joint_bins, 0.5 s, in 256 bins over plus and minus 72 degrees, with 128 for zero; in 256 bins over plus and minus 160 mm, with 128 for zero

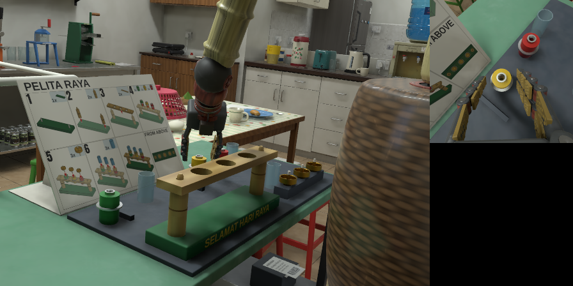R joints 7 34 59 67 -112 21 -36, 677 -170 83, 41 -38 -83, -68 -73 0, 62. Torso joints 420. Camera -76 680 410, 62 -75 -25, -75 -65 9

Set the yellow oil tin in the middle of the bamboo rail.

128 129 128 127 128 128 129 120 128
